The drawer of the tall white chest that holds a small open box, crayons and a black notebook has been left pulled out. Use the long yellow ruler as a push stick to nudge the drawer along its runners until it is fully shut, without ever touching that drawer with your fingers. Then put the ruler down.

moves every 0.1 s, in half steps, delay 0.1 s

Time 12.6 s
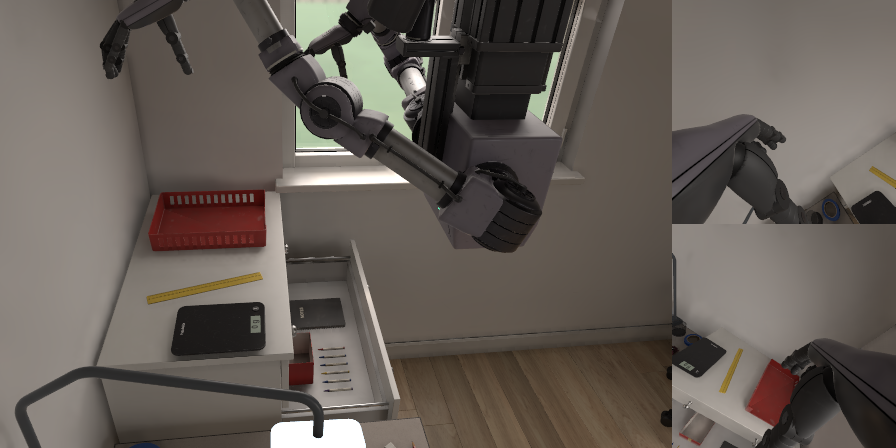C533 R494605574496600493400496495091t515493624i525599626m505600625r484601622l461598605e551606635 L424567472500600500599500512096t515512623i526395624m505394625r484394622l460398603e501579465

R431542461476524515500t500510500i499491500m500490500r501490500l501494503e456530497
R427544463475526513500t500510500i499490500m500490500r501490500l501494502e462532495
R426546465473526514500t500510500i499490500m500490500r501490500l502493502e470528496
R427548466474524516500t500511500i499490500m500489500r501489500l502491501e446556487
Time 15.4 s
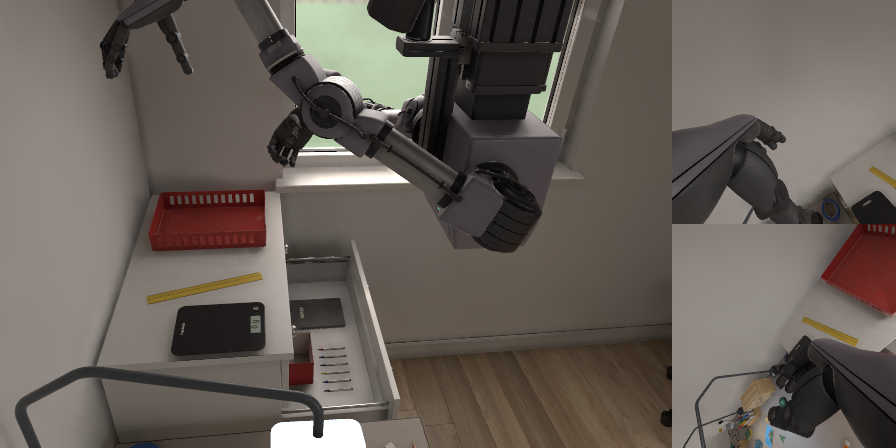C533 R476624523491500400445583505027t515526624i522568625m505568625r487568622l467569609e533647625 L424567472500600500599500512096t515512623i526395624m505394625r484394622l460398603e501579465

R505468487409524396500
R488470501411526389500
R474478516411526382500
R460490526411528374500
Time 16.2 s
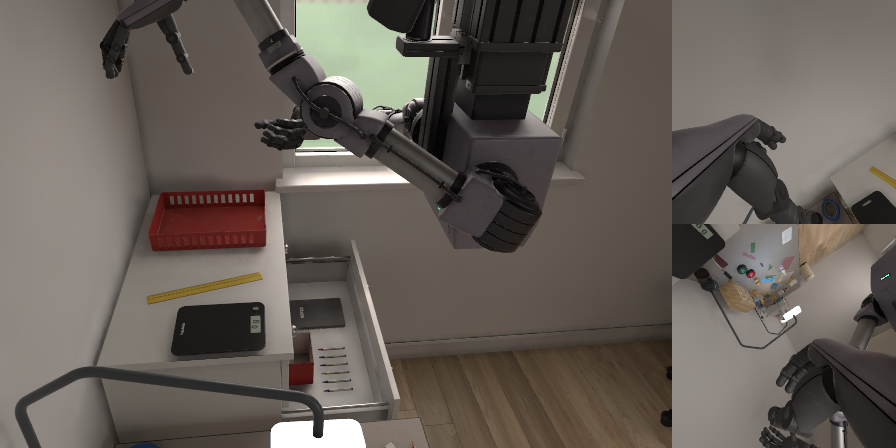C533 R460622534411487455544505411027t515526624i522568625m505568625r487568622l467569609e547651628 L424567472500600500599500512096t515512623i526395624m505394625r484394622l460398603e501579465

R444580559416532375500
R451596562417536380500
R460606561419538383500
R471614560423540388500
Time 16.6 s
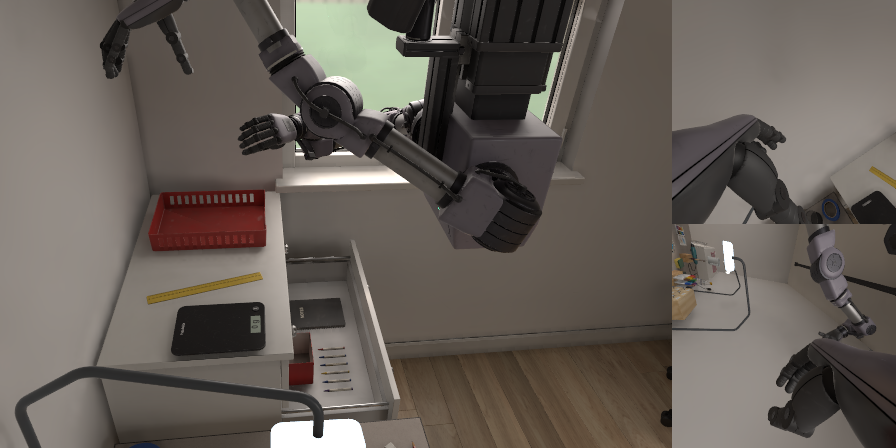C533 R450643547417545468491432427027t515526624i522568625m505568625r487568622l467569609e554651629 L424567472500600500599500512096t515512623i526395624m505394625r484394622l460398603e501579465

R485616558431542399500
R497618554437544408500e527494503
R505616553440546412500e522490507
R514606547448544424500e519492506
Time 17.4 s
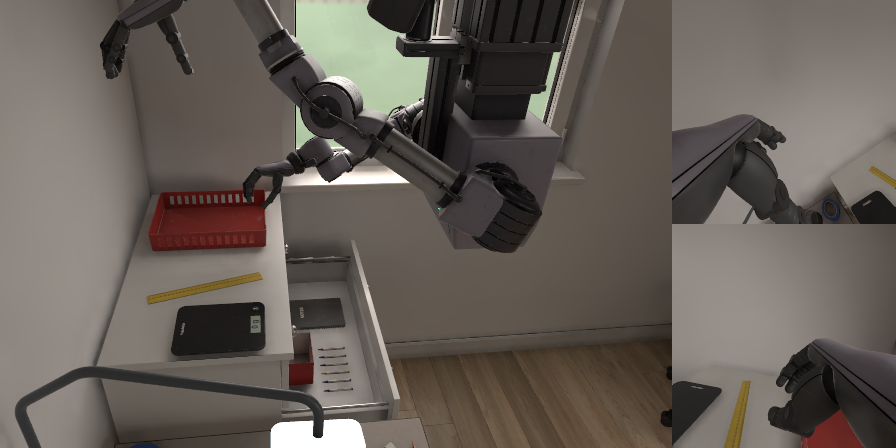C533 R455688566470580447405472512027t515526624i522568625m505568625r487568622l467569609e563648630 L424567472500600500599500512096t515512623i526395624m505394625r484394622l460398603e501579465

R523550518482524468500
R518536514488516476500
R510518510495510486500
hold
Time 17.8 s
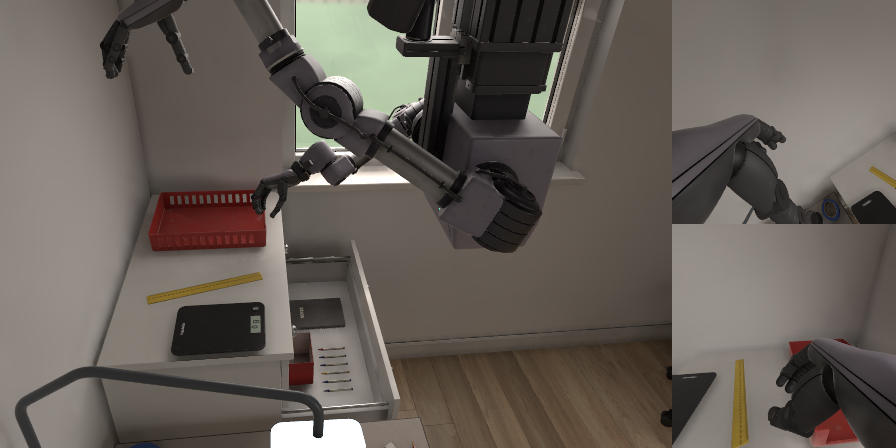C533 R459695569477579443404491527027t515526624i522568625m505568625r487568622l467569609e564648630 L424567472500600500599500512096t515512623i526395624m505394625r484394622l460398603e501579465

hold
R500500500500500500500
hold
R497500500500502500500
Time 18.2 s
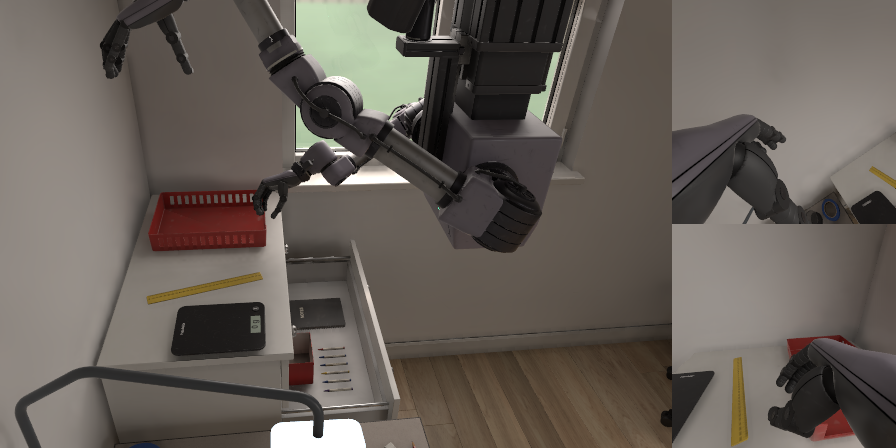C533 R459696569477579443404492528027t515526624i522568625m505568625r487568622l467569609e565648630 L424567472500600500599500512096t515512623i526395624m505394625r484394622l460398603e501579465

R488502494499508496500
R482508478497512490500
R478512459497516482500
R472514451498520480500
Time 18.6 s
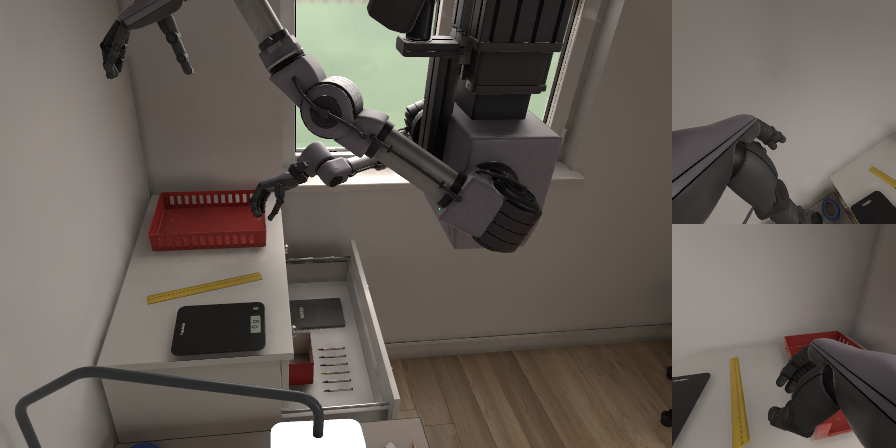C533 R456697565478580444407499535027t515526624i522568625m505568625r487568622l467569609e566673615 L425567472500600500599500512096t515512623i526395624m505394625r484394622l460398603e501579465

R465516444497522475500
R462518443496526473500
R461516442496528473500
R461518442496528471500
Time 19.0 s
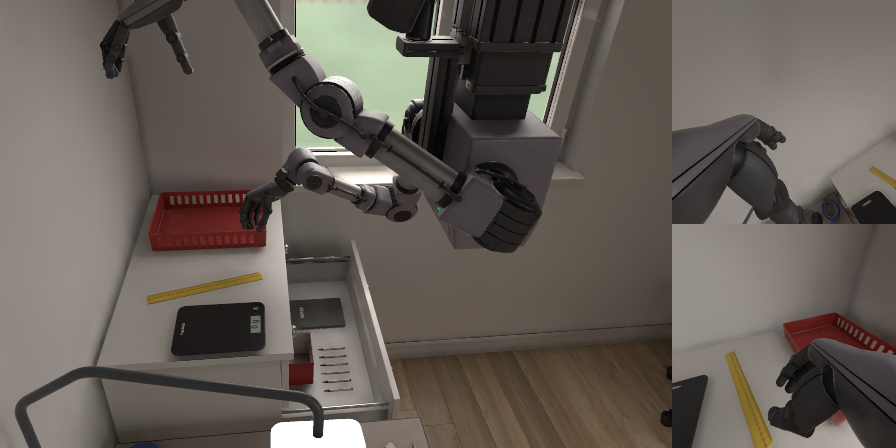C533 R449701553482581444415516551027t515526624i522568625m505568625r487568622l467569609e551698574 L424567472500600500599500512096t515512623i526395624m505394625r484394622l460398603e501579465

R463520445496528471500
R461520445498528472500
R461522445498528472500
R461526449498528472500
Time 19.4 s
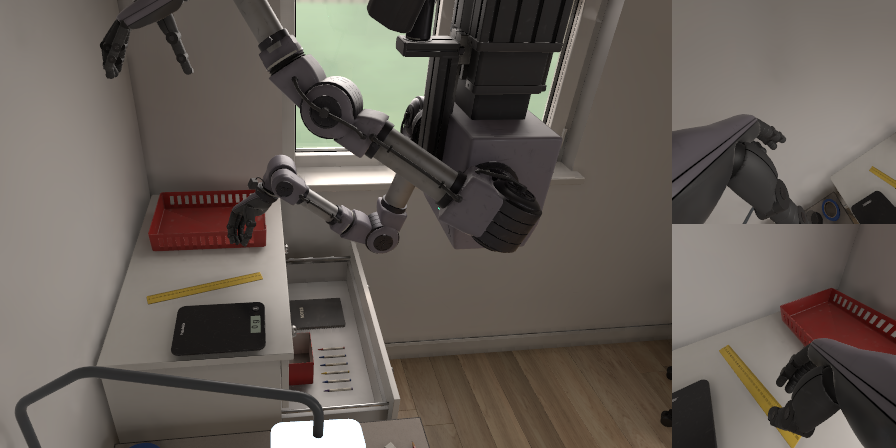C533 R441705541488582444432534564027t515526624i522568625m505568625r487568622l467569609e535698546 L424567471500600500599500512096t515512623i526395624m505394625r484394622l460398603e501579465

R462534456498528472500
R462542461496528473500
R464546469497526475500
R467550477498524477500
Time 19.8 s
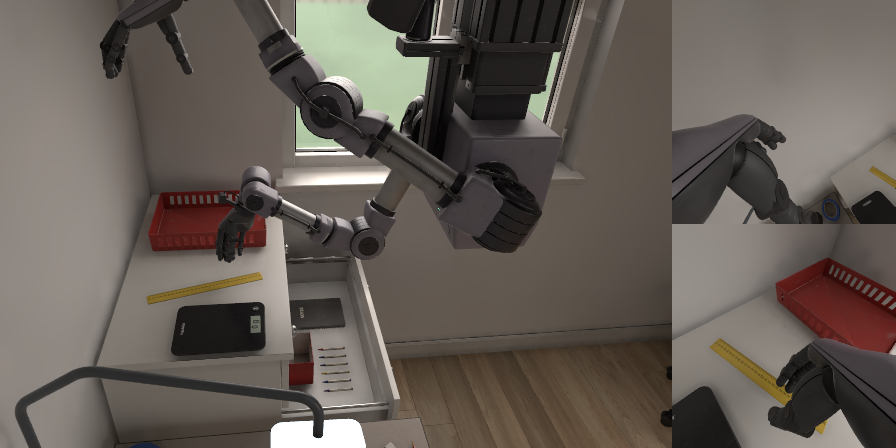C533 R433713533493582443453548575027t515526624i522568625m505568625r487568622l467569609e525692535 L424567472500600500599500512096t515512623i526395624m505394625r484394622l460398603e501579465

R474546484497520482500
R481536491498514487500
R490522497500508493500
R494510499
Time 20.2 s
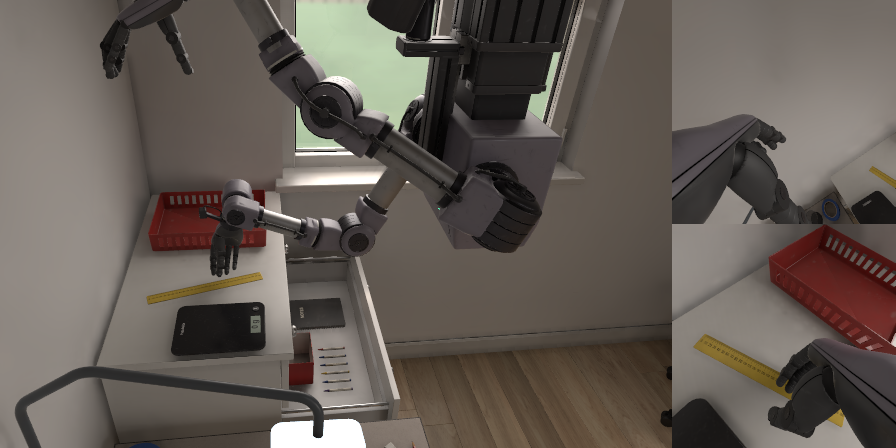C533 R429720530496582443467553578027t515526624i522568625m505568625r487568622l467569609e519689534 L424567472500600500599500512096t515512623i526395624m505394625r484394622l460398603e501579465

hold
hold
hold
R505520504
R509538506
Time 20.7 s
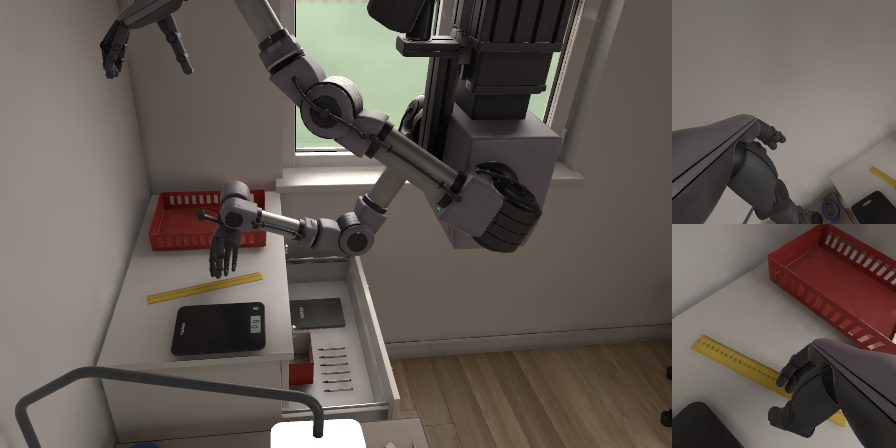C533 R429721530496582443467553578027t515526624i522568625m505568625r487568622l467569609e520689534 L424567472500600500599500512096t515512623i526395624m505394625r484394622l460398603e501579465

R511542505
R506530501
R511520505499502498500
R524512510
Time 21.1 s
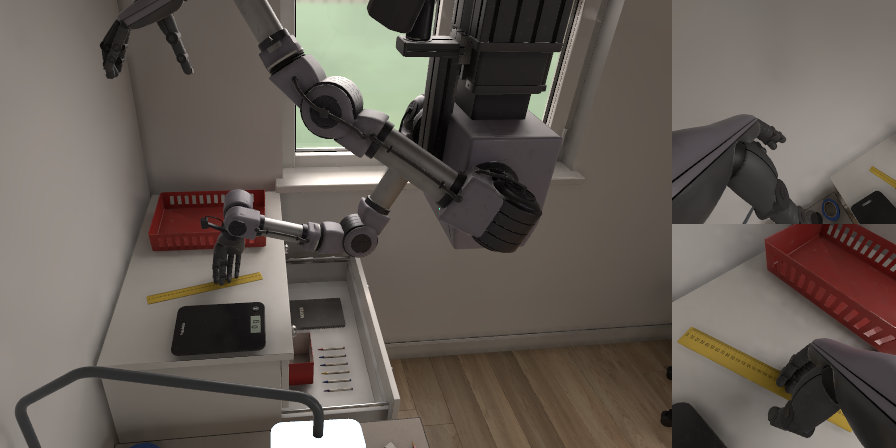C533 R431728531496582443467553578026t515526624i522568625m505566625r488566621l467569609e522691535 L424567472500600500599500512096t515512623i526395624m505394625r484394622l460398603e501579465

R547510518496500498500
R566510527493500497500m500504501r500504501
R576510532492500496500r500505501
R579510532491500494500m500505502r499506502
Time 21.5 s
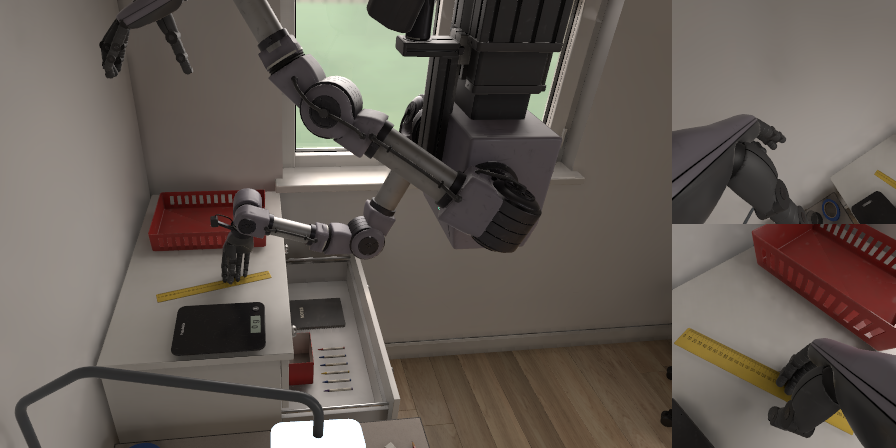C533 R440728535496581441468555577025t515526624i522568625m505564624r488564621l467569609e532696540 L424567472500600500599500512096t515512623i526395624m505394625r484394622l460398603e501579465

R581510531491498494500m500506502r499507502
R583510534491498494500m500507502r499508502
R579510532491500494500m500508502
R577508529491500494500r499508502
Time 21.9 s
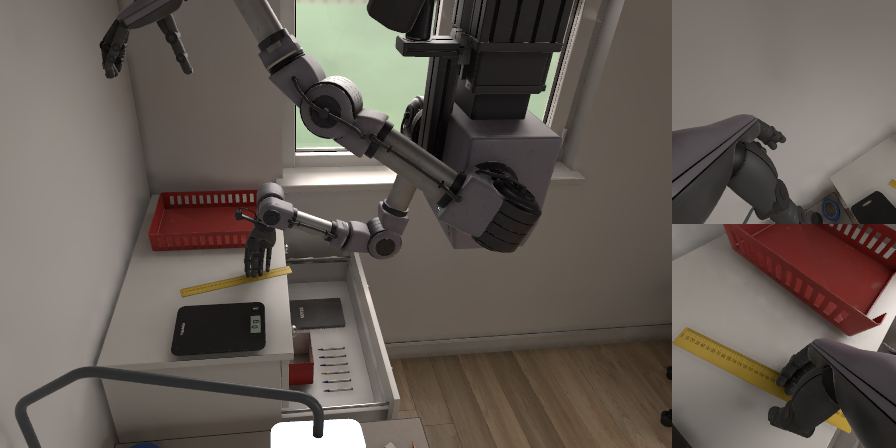C533 R455728542498578437469559574025t515526624i522568625m505564624r488565621l467569609e545700549 L424567472500600500599500512096t515512623i526395624m505394625r484394622l460398603e501579465

R558498520492500496500m500509502r499508502
R539488514493500497500m500509503r499508502
R531486522490500497500m500507502
R532488538489500495500m500502500r500502500
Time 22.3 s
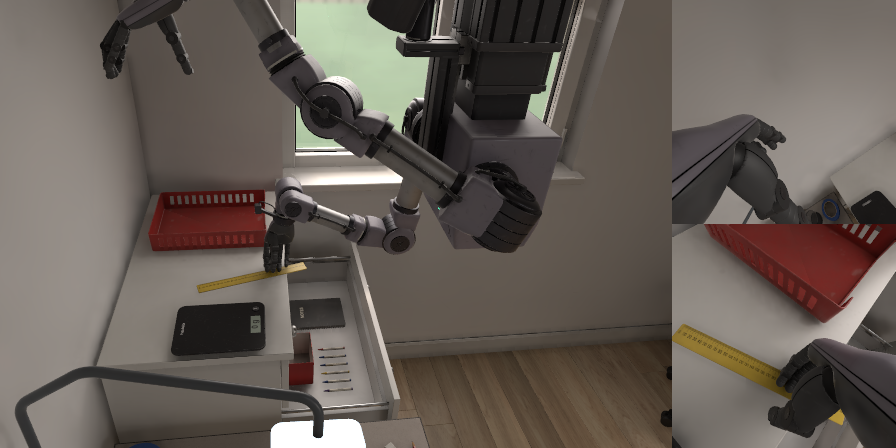C533 R465726546499575434470563572029t515526624i522568625m505572627r487573623l467569609e552701558 L424567472500600500599500512096t515512623i526395624m505394625r484394622l460398603e501579465

R543492560487500495500m500496499r500496499
R551498572483498493500m500495499r500495499
R557504577480498492500m500496499r500496499
R553512571481500491500m500498499
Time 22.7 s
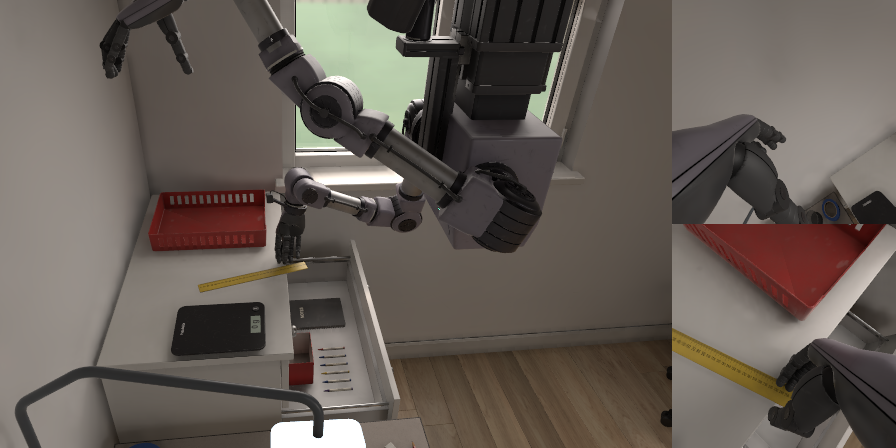C533 R475725558502568427473571565027t515526624i522568625m505569626r487570622l467569609e563690594 L425567472500600500599500512096t515512623i526395624m505394625r484394622l460398603e501579465

R535532542487500495500r500499500
R515550514
R506546481
R504530465
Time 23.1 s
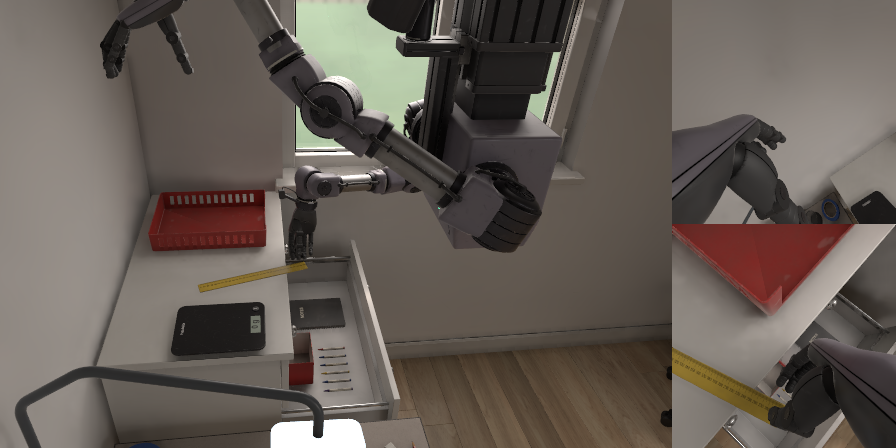C533 R481732565504562422475577559027t515526624i522568625m505568625r487568622l467569609e568685602 L424567471500600500599500512096t515512623i526395624m505394625r484394622l460398603e501579465

R504514458
R505504462
R504500478
hold
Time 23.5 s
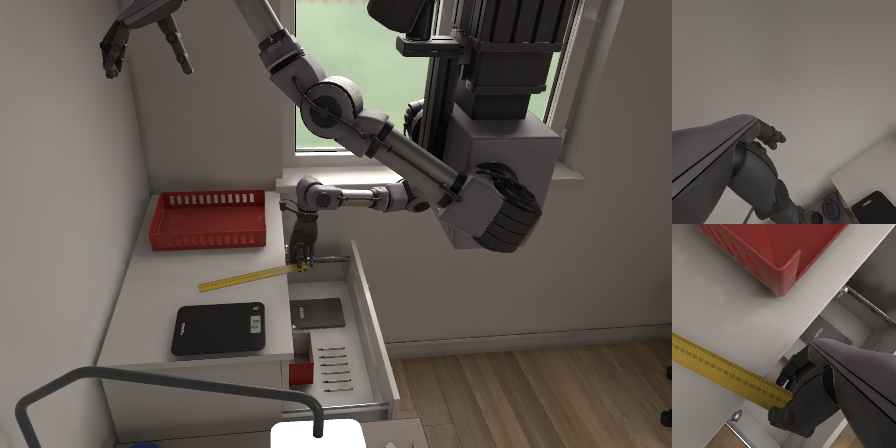C533 R482735557504562422475577559027t515526624i522568625m505568625r487568622l467569609e570692590 L424567472500600500599500512096t515512623i526395624m505394625r484394622l460398603e501579465

hold
hold
R494498499t500504500i500497500m500497500r500496500l501497500
R490496497t500505500i500495500m500495500r500495500l501495500
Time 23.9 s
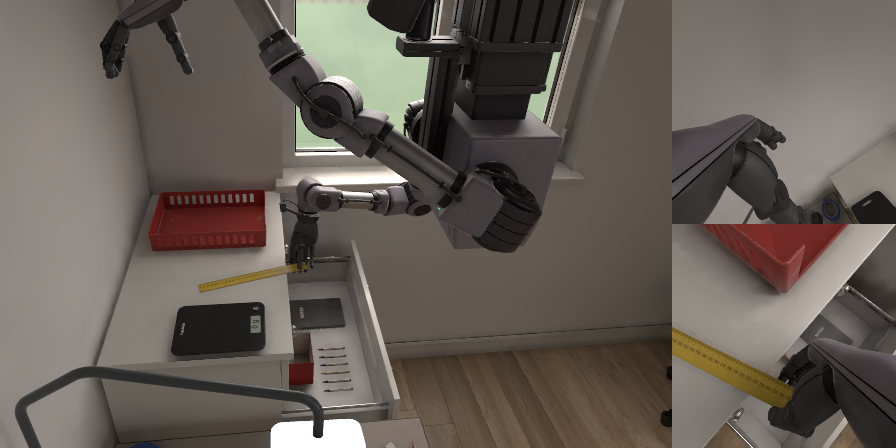C533 R482735557504562422475576559027t515526624i522568625m505568625r487568622l467568609e569692590 L424567472500600500599500512096t515512623i526395624m505394625r484394622l460398603e501579465

Rt500505500r500494500l501495500
Rt500504500i500495500m500495500r500494500l501495500
Rt500504500i500495500m500495500r500494500l501495500
Rt500504500i500495500m500495500r501494500l501495500
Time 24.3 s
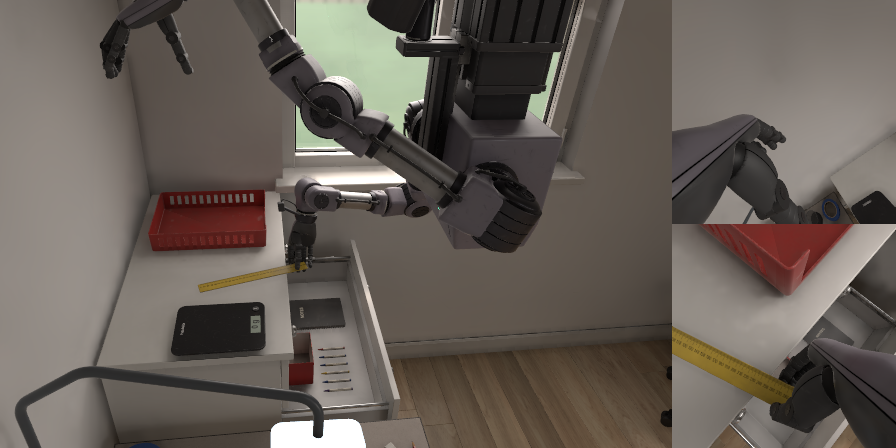C533 R481734557504562422475576559014t515532624i522561625m505562625r488560622l469562609e568692589 L424567472500600500599500512096t515512623i526395624m505394625r484394622l460398603e501579465

Rt500505500i500495500m500495500r501494500l501495500
Rt499500500i500495500m500495500r501494500l501495500
Ri500499500m500495500r500495500l501495500
Ri500501500m500495500l501496500
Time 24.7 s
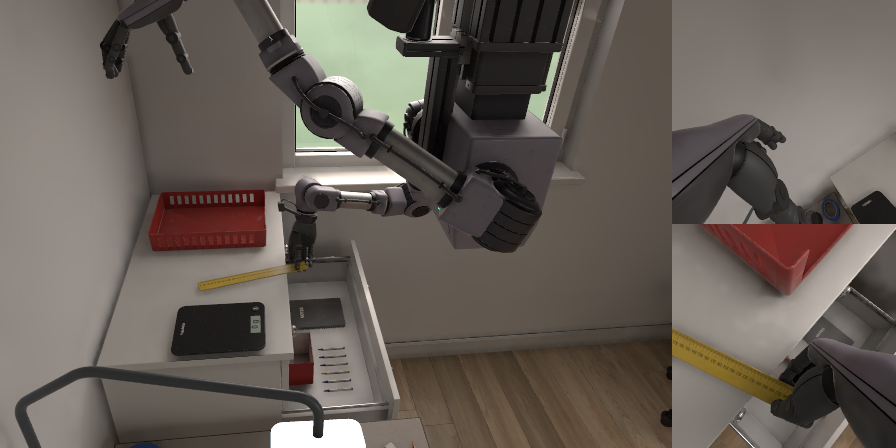C533 R481734557504562422475577559007t515534625i521556626m505555625r489553622l470555609e568692589 L424567472500600500599500512096t515512623i526395624m505394625r484394622l460398603e501579465

Rt501511497i500495498m500499499r500498499l501496500
R501498502t503527490i499486495m500496497
R502484503498500504500t505539480i498479491m500493495r500499500
R506470505495500511500t506538478i498481490m500491494r501492496
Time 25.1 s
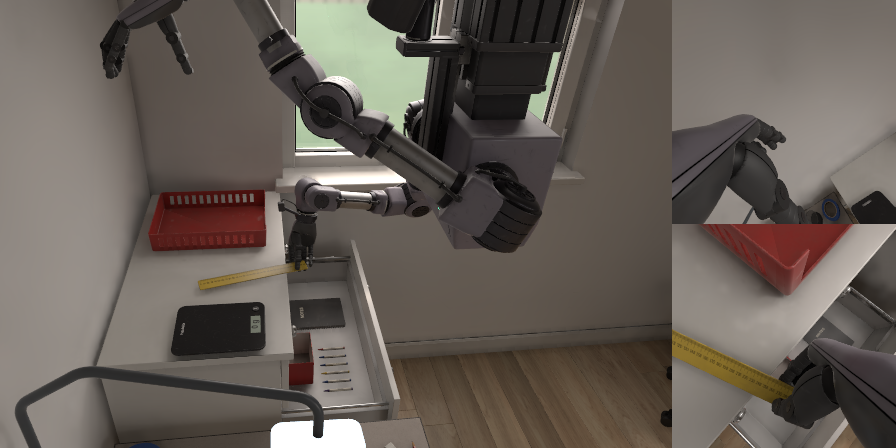C533 R481734557504562422475577559000t515539624i521552624m505552624r489552622l471551610e569691591 L424567472500600500599500512096t515512623i526395624m505394625r484394622l460398603e501579465

R512460506493500515500t506536479i498479489m500490494r501491495
R513456505494500516500i498478489r501492496l500499500
R510458503493498515500m500490496r500495498
R508466501494498512500m500491496r500497499
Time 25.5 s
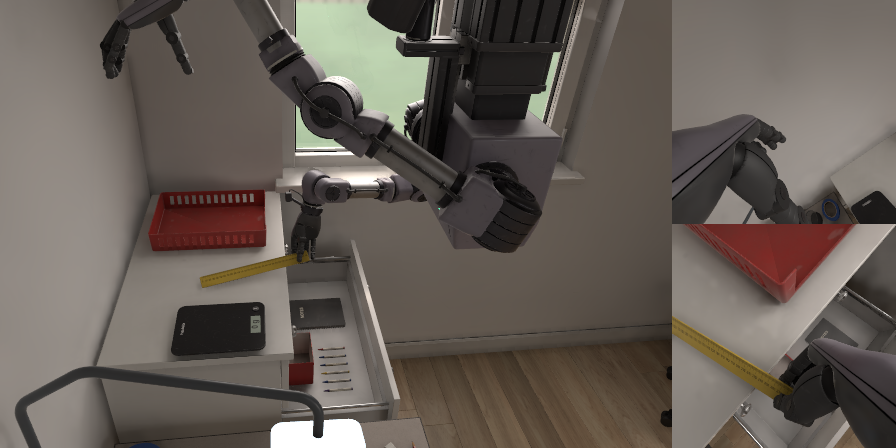C533 R483725558498559420467576557000t515541623i521554625m505551623r489548620l471550610e574681605 L425567472500600500599500512096t515512623i526395624m505394625r484394622l460398603e501579465

R504480502
hold
hold
hold
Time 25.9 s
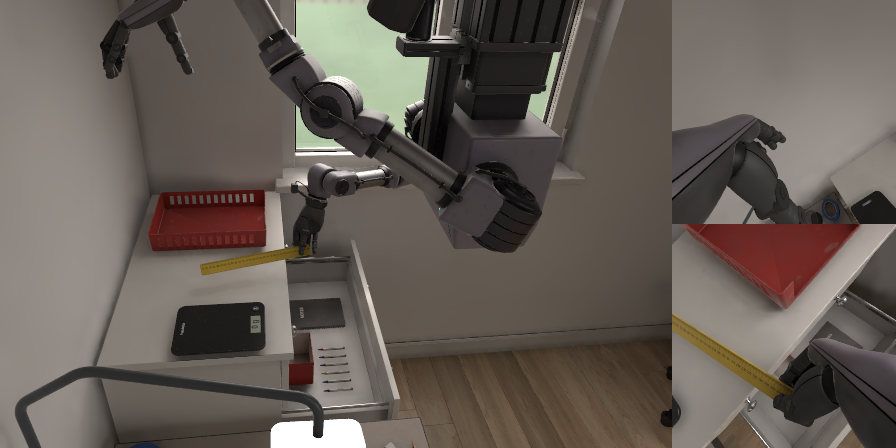C533 R484722558496557418464576555000t515541623i521553625m505551624r489548621l471550609e574676610 L424567472500600500599500512096t515512623i526395624m505394625r484394622l460398603e501579465

B499500500
B492499500
B480498499
B465497499
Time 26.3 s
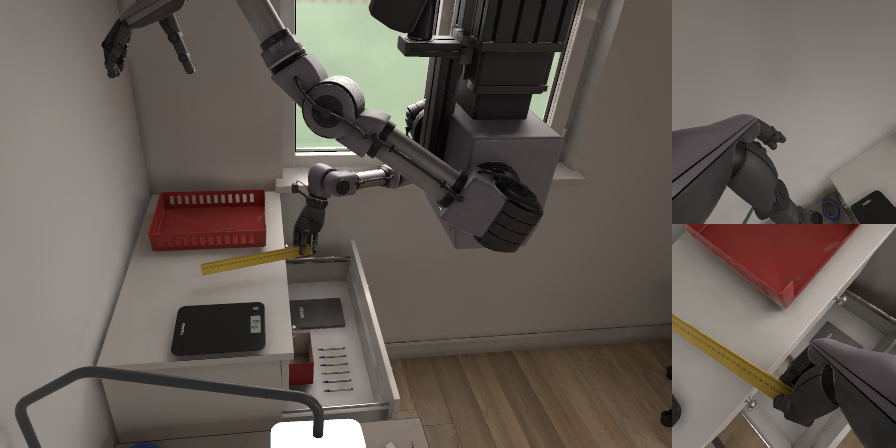C533 R486721559496557418464576555000t515541623i521553625m505551624r489548621l471550609e578676611 L427566472500600500599500512096t515512623i526395624m505394625r484394622l460398603e504579465

B452496498
B443495498
B437495498
B438495498
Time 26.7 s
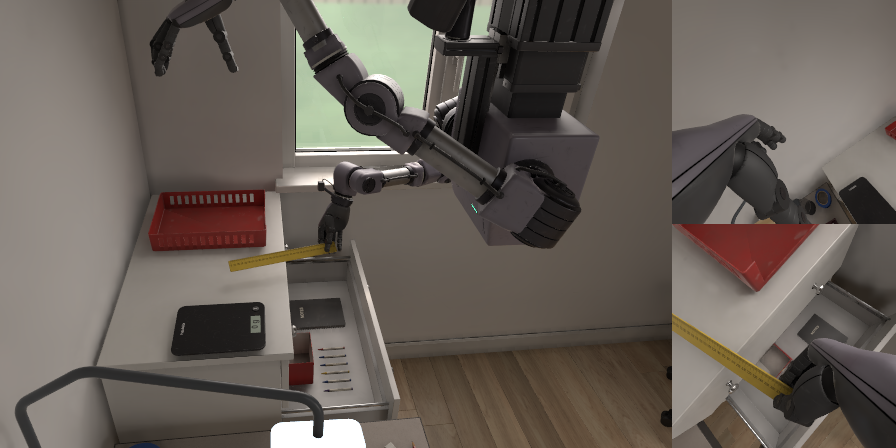C533 R509722564496557418464576555000t515541623i521553625m505551624r489548621l471550609e600676615 L449567478500600500599500512096t515512623i526395624m505394625r484394622l460398603e526579470

B442495498
B451496499
Rt504535480i498477488r500496498 B462497499
B475498499
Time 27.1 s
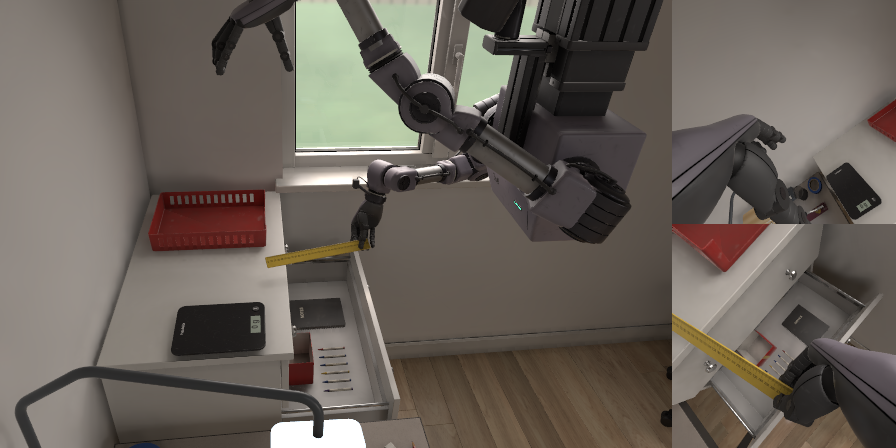C533 R531722568495557418464576555000t515541623i521553625m505551624r489548621l471550609e622676620 L471567483500600500599500511096t515512623i526395624m505394625r484394622l460398603e547579475

hold
hold
hold
hold
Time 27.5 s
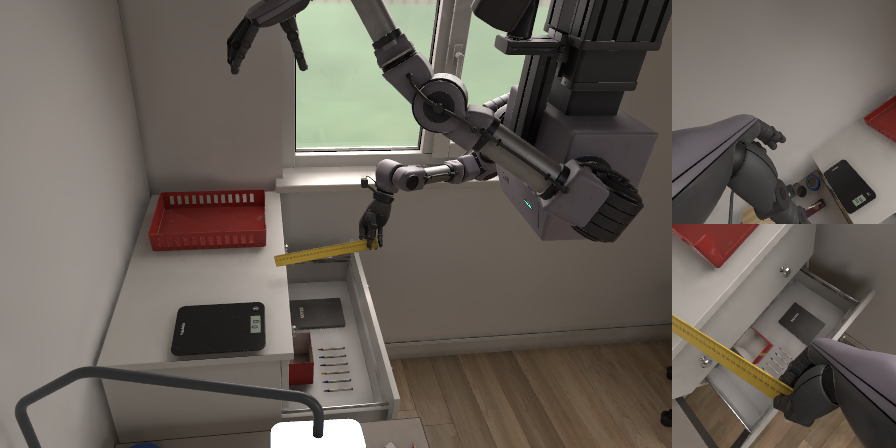C533 R533722569495557418464576555000t515540623i521553625m505551624r489548621l471550609e624676620 L473567483500600500599500511096t515512623i526395624m505394625r484394622l460398603e549579476

hold
hold
R520518507495500506500
R543540518488500511500
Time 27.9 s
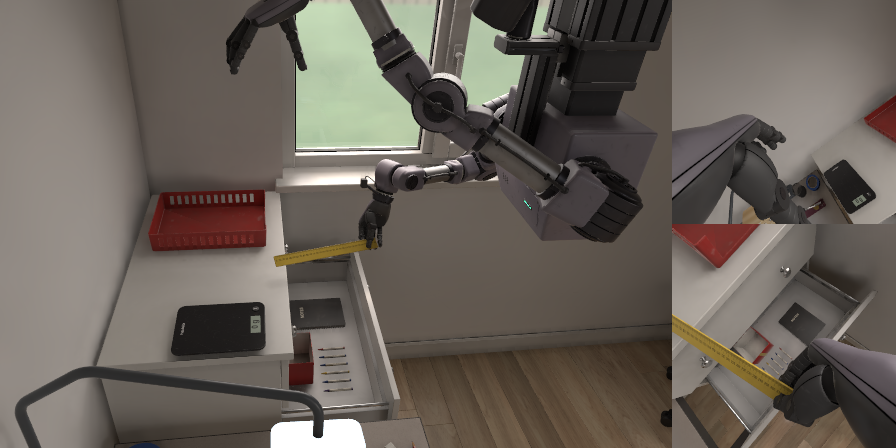C533 R534723569494556417463576554000t515540623i521553625m505551624r489548621l471550609e626674622 L473567483500600500599500511096t515512623i526395624m505394625r484394622l460398603e549579476

R567558528485502513500
R576564529485502516500
R587568531485504513500
R591566530489506508500
